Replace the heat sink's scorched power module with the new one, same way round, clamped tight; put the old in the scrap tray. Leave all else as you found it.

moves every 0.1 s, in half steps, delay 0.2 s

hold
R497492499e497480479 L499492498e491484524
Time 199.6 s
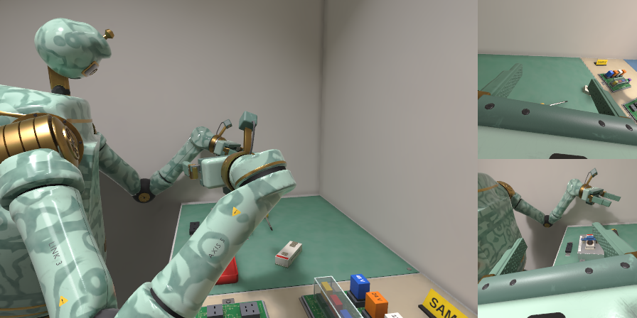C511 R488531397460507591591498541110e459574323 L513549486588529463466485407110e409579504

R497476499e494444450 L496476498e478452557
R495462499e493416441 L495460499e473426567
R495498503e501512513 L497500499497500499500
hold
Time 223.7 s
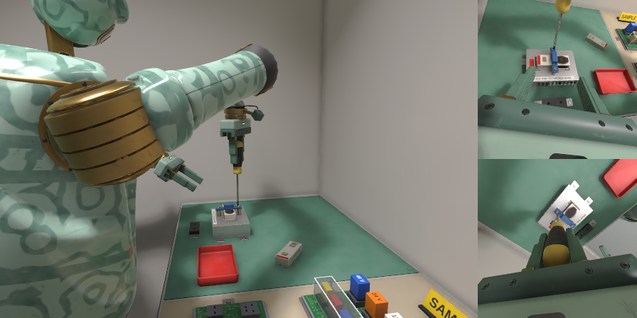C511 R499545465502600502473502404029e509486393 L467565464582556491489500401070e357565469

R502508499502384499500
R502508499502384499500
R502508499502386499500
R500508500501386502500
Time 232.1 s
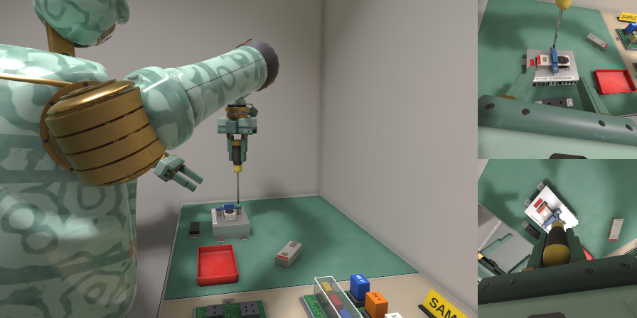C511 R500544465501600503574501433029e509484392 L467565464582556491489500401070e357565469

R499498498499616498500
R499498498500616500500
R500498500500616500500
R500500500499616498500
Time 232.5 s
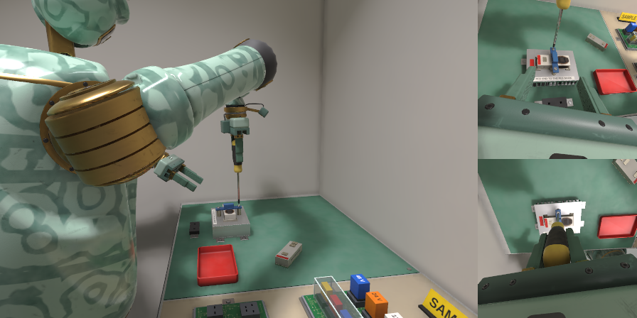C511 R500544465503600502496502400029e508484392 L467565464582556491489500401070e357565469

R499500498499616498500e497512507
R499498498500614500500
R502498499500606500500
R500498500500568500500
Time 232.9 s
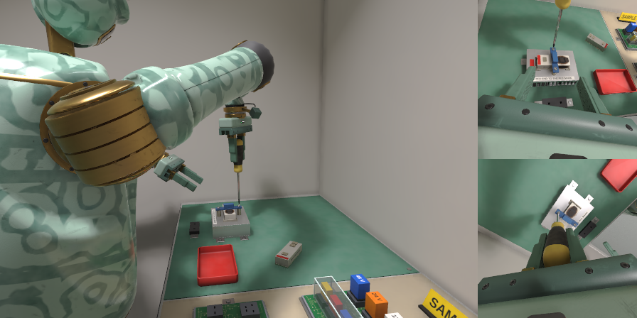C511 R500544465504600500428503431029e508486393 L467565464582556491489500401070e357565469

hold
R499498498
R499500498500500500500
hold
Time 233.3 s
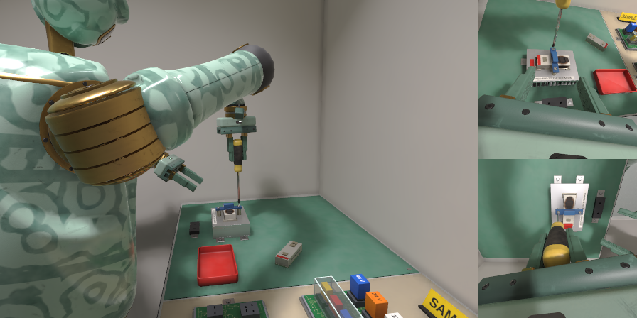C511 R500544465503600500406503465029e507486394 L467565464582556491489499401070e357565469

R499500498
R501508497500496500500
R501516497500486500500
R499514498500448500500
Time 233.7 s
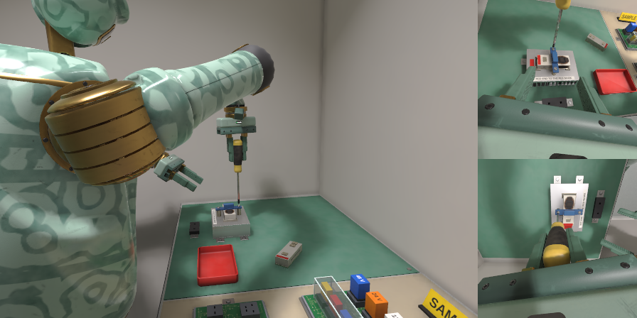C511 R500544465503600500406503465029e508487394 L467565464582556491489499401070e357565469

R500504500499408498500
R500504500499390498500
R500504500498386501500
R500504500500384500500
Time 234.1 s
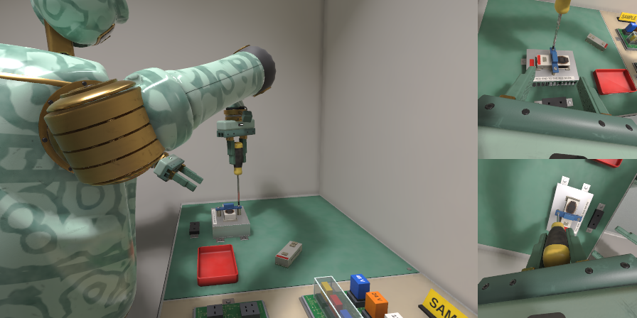C511 R500546465504600500433503426029e508487394 L467565464582556491489500401070e357565469

R499504498500384500500
R500504500500384500500
R500504500500384500500
R502504499500384500500
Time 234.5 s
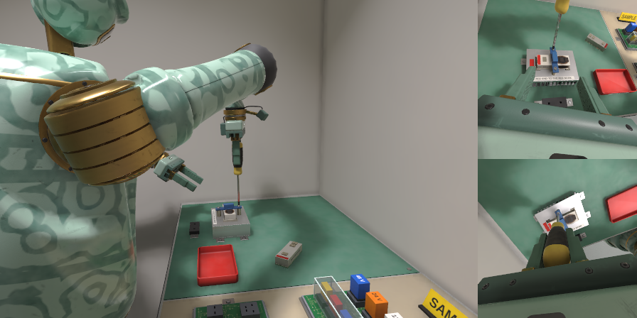C511 R500546465504600502513502401029e509486393 L467565464582556491489500401070e357565469

R502504499500384500500
R502504499500384500500
R502504499502384499500
R502504499502384499500
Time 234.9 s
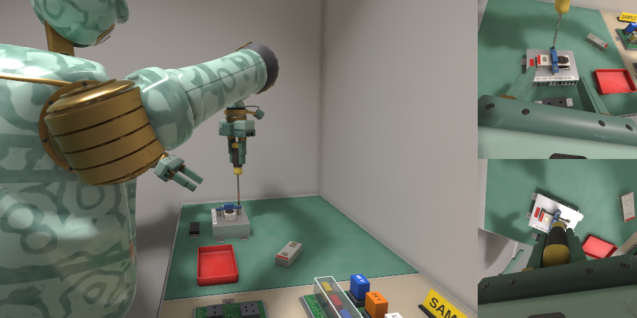C511 R500546465501600503589500454029e509486392 L467565464582556491489500401070e357565469

R502504499500384500500
R500504500500384500500
R500504500502384499500
R500504500502384499500
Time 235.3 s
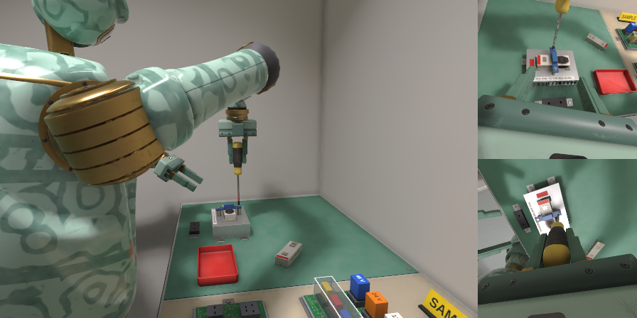C511 R500546465499600503596500528029e509486392 L467565464582556491489500401070e357565469

R502504499500384500500
R500504500500384500500
R500504500500384500500
R500504500500384500500
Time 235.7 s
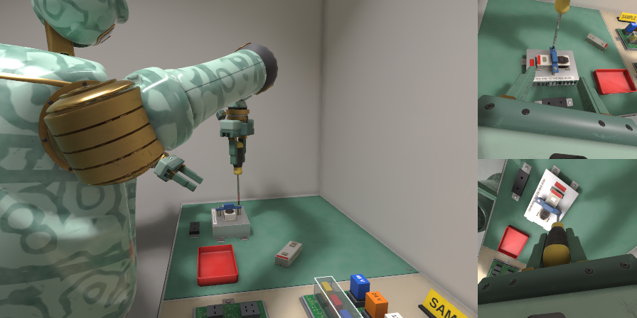C511 R500546465499600501542500591029e508486393 L467565464582556491489500401070e357565469

R500502500501392502500
R500494500500432500500
R500486500500484500500
R499486498500544500500
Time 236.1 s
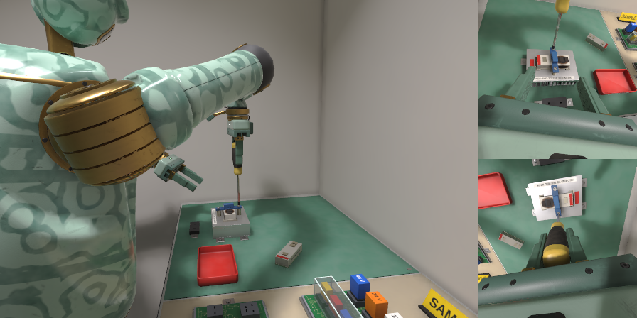C511 R500546465499600499464501593029e507486394 L467565464582556491489500401070e357565469

R499492498500590500500
R499498498500610500500
R500500500500614500500
R499498498499616498500
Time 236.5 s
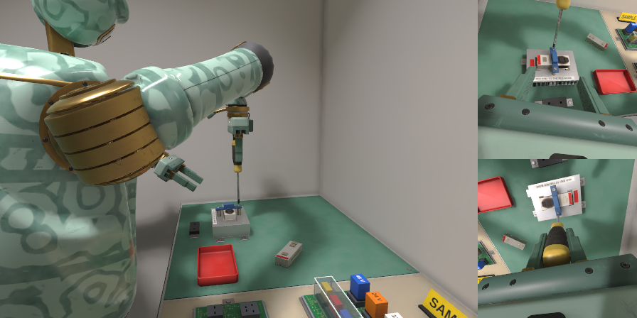C511 R500544465499600500504500600029e508485393 L467565464582556491489500401070e357565469

R499498498499616498500
R499498498501616497500
R500498500502616499500
R500498500500616500500
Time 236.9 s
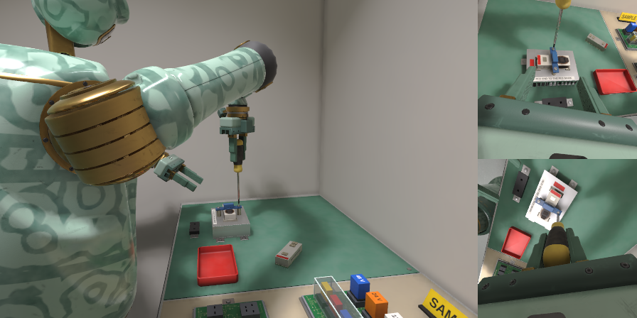C511 R500544465499600502579500561029e509485392 L467565464582556491489500401070e357565469

R499498498500616500500
R499500498499614498500
R499498498499614498500
R500498500500616500500
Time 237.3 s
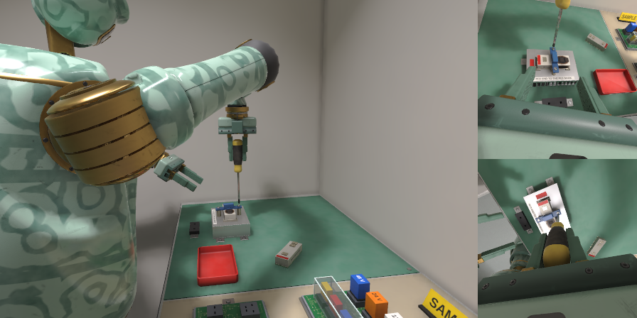C511 R500544465501600503595500469029e509484392 L467565464582556491489500401070e357565469

R500498500500616500500
R499500498499616498500
R499500498499616498500
R500498500499616498500
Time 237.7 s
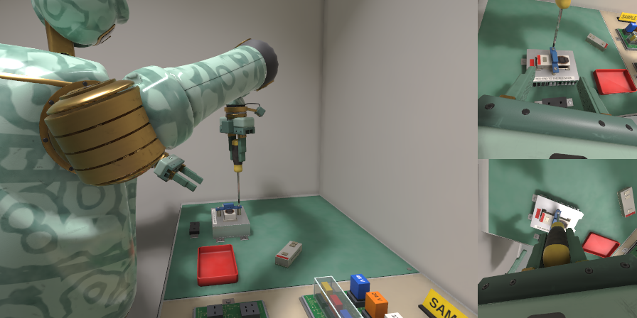C511 R500544465503600503548501412029e508484392 L467565464582556491489500401070e357565469

R499498498500616500500
R499498498500614500500
R499498498500616500500
R500498500499616498500
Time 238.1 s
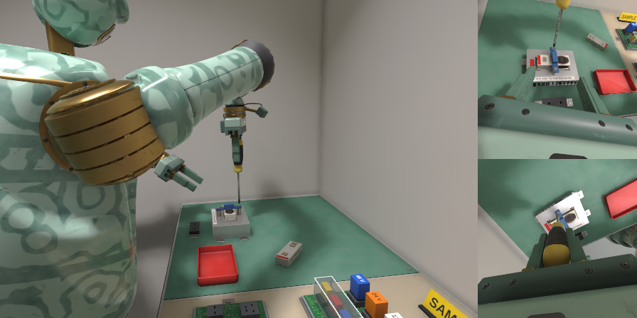C511 R500544465504600501463502407029e507485393 L467565464582556491489500401070e357565469

R500500500499606498500
R499510498500566500500
R499516498500516500500
R499512498500456500500
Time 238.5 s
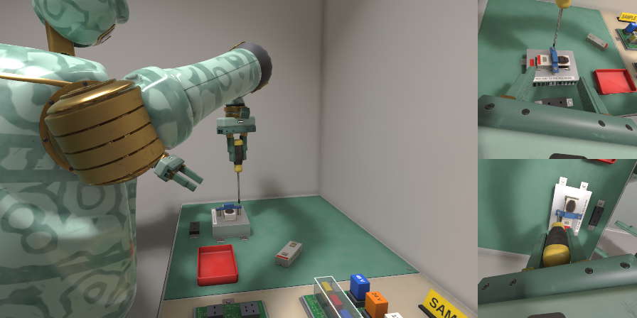C511 R500544465503600498408503461029e506486394 L467565464582556491489500401070e357565469

R499504498500410500500
R499504498500388500500
R500504500500382500500
R500504500500382500500
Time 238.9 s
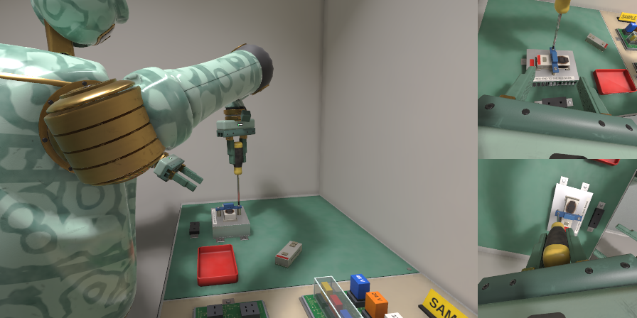C511 R500546465504600500430503428029e507486394 L467565464582556491489500401070e357565469

R500504500500382500500
R500504500500382500500
R501504497500382500500
R501504497500382500500
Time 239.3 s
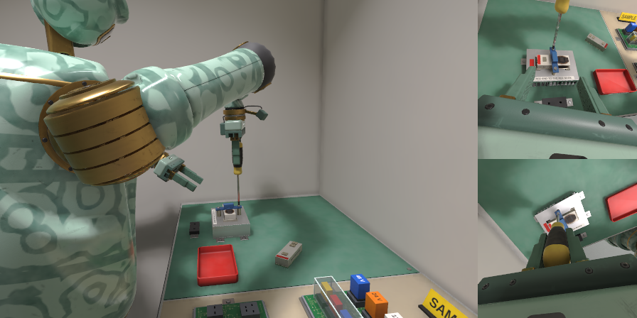C511 R499546465504600502510502401029e508485393 L467565464582556491489500401070e357565469

R502504499500384500500
R500504500500382500500
R500504500500382500500
R502504499500382500500
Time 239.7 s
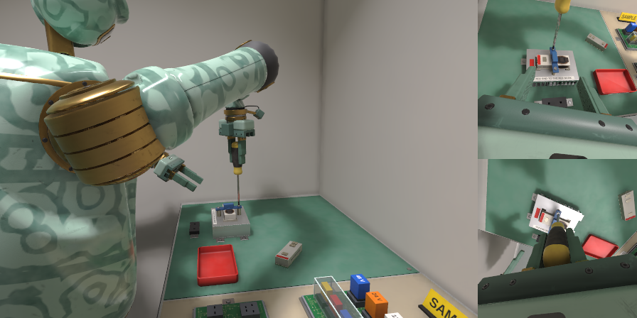C511 R499546465502600504588500453029e509485392 L467565464582556491489500401070e357565469

R502504499500384500500
R502504499500382500500
R502504499500382500500
R502504499500382500500
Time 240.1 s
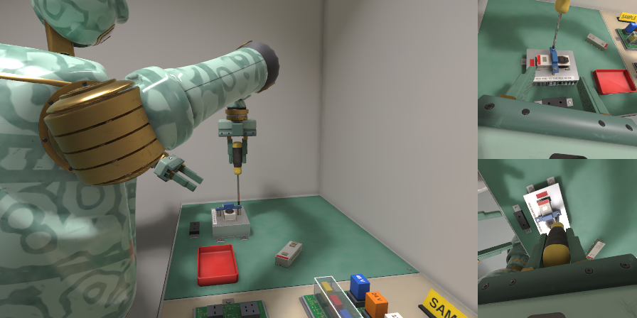C511 R500546465500600503593499537029e509485392 L467565464582556491489500401070e357565469

R500504500500382500500
R500504500500382500500
R500504500500382500500
R501504497500382500500
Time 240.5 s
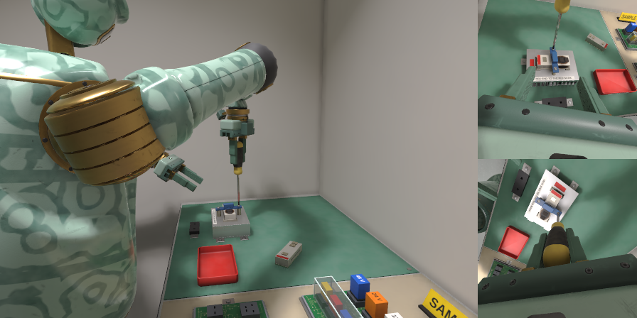C511 R500546465499600501542500591029e508486393 L467565464582556491489500401070e357565469

R502504499501392502500
R502504499500432500500
R500504500500474500500
hold
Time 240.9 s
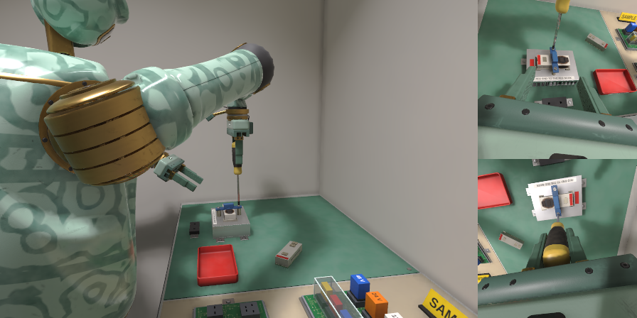C511 R500545465499600499464501593029e507486394 L467565464582556491489500401070e357565469

hold
R500494500500494500500
R500486500500500500500
R500486500500542500500
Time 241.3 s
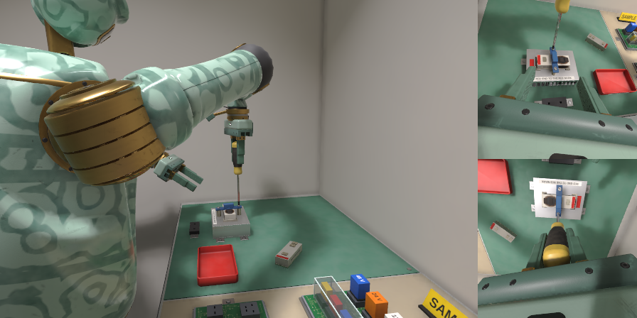C511 R500545465499600499459501591029e507486394 L467565464582556491489500401070e357565469

R499492498501588497500
R499496498501612497500
R499498498500616500500
R499498498500616500500
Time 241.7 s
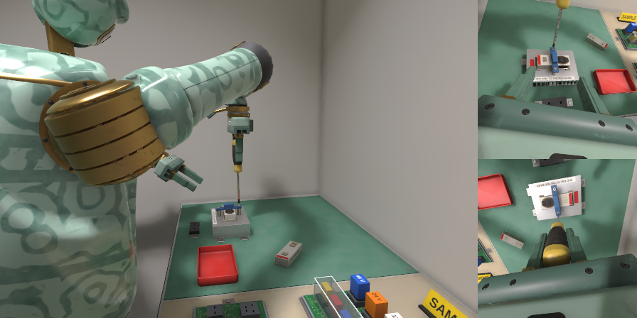C511 R500544465500600500501500600029e507485393 L467565464582556491489500401070e357565469

R499500498500616500500
R500498500502616499500
R500498500500616500500
R499498498500616500500
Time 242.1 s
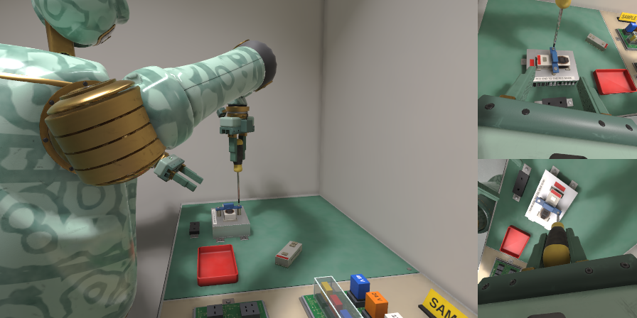C511 R500544465499600502577499564029e509484392 L467565464582556491489500401070e357565469

R499500498499616498500
R500498500499616498500
R500498500499616498500
R499498498500616500500
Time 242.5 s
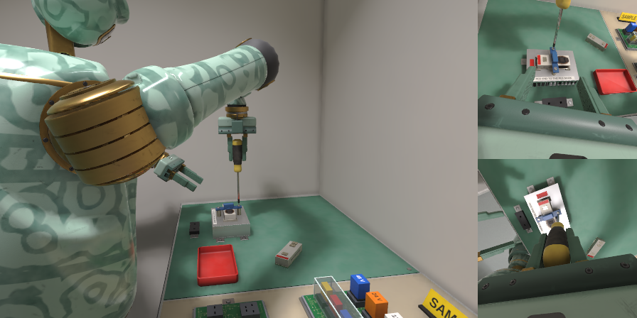C511 R500544465501600503596500471029e509484392 L467565464582556491489500401070e357565469

R499498498500616500500
R499498498499618498500
R500500500499616498500
R500500500499616498500
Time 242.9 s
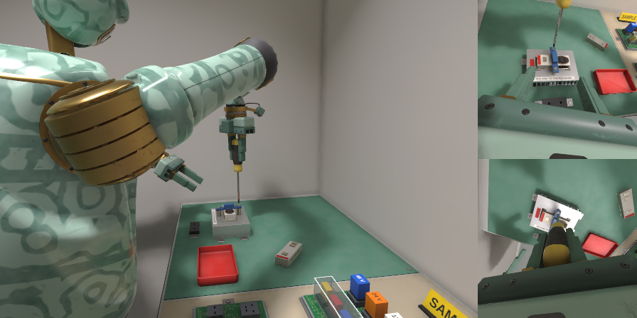C511 R500543465503600502539501408029e508484392 L467565464582556491489500401070e357565469

R499500498500618500500
R499498498502616499500
R499498498499616498500
R500498500499616498500
